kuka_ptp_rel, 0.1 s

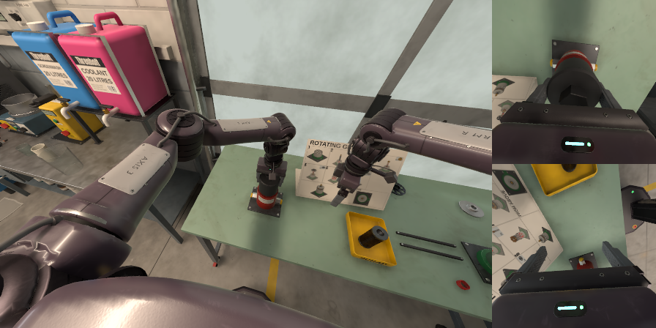R joints 108 37 -121 89 -70 15 67, 538 -224 1103, 0 0 -100, -96 28 0, 110. L joints 88 4 -107 58 -75 7 146, 569 26 1033, 0 0 -100, -2 100 0, 85. Torso joints 903. Base. Camera 135 18 1613, 65 17 -74, 25 -97 0

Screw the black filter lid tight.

R: PTP_REL {A1 0.93, A2 0.13, A3 0.27, A4 0.26, A5 -0.84, A6 0.60, A7 -0.03}
L: PTP_REL {A1 2.39, A2 -0.31, A3 -2.63, A4 1.30, A5 0.97, A6 2.82, A7 -7.01}
L: GRIP(74.7)
SET_torso({t1 -8.3})
